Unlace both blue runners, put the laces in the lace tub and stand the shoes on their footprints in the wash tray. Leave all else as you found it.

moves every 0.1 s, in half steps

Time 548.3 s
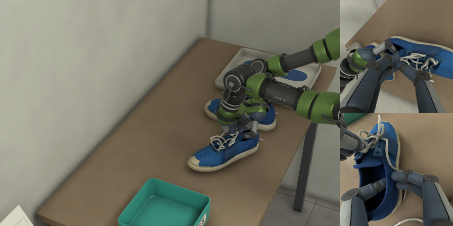C537 R551797612443575466453504588001t500484628i512500626m488505628e643705629 L551777598530585544426549455000t500501643i512499647m488502646e615710529

L472490477499498498500
L468490473498496501500
L465492472496490502500
L462494473492478510500
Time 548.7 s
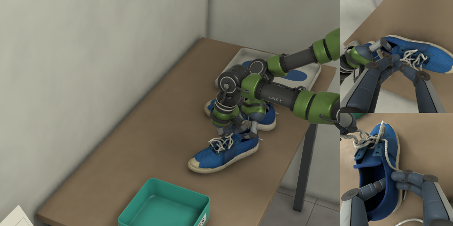C537 R551797611444576467453504588001t500484628i512499626m488505628e643705629 L547775595529585544426549453000t500501643i512499647m488502646e614710529

L459498477488464517500
L461502480483450521500
L460508485480440520500
L461514491481430517500
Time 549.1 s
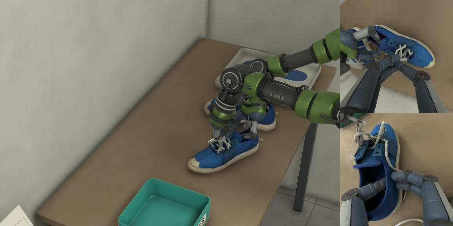C537 R551797611444576467453504588001t500484628i512499626m488505628e643705629 L539776591508591541439537430000t500501643i512499647m488502646e615710529

L462520498482422513500
L464524499484420509500
L470524501488428508500
L475522503492448506500
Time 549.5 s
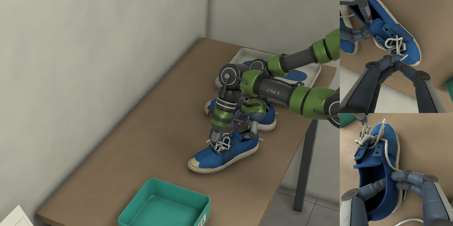C537 R551797612444576467453504588001t500484628i512499626m488505628e643705629 L533780591488594533471528408000t500501643i512499647m488502646e611710533

L482520504495470504500
L486518504
L489516505
L491512504
